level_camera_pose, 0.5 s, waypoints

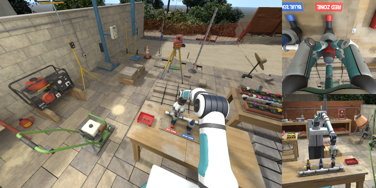R 341 819 591, 0 100 0, -22 0 98, 23, tips 0 -20 145, 19 -6 146, 11 15 145, -11 16 145, -18 -6 146. Base. Camera 981, 0 69 72, 100 0 0
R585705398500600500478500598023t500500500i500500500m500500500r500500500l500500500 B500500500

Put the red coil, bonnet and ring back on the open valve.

R585711398500600500478500598008t500518489i472506481m484478482r514477483l526511481
